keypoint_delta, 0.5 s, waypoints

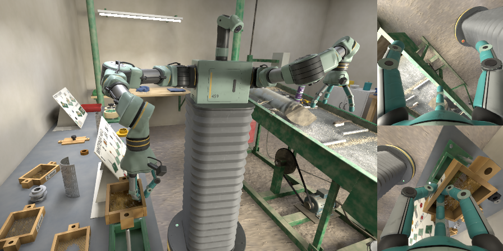R -126 380 482, -1 100 -1, -94 -1 -34, 3, tips 0 -14 145, 4 4 145, -6 5 144. L 636 191 889, 0 100 0, -99 0 -17, 142, tips 0 82 147, 71 -41 147, -71 -41 147. Base. Camera 572, 1 33 94, 100 -3 0

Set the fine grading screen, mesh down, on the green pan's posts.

R501511501517500504479498491t500524485i475482476m526484477 L500500500500500501500500501 B500500500
